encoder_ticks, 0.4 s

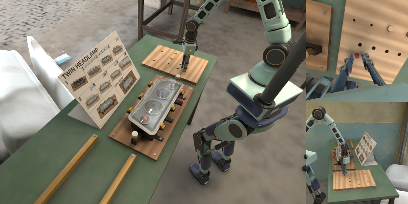R joints -16 35 9 118 -12 29 -28, 420 171 31, 0 -1 -100, 89 -46 0, 31. Torso joints 393. Base. Camera -310 866 765, 56 -37 -74, -49 -87 6
1864,2444,2153,3386,1912,2375,1725,31,393,0,0,2048

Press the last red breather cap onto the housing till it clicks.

1860,2454,2149,3387,1908,2362,1729,31,393,0,0,2048
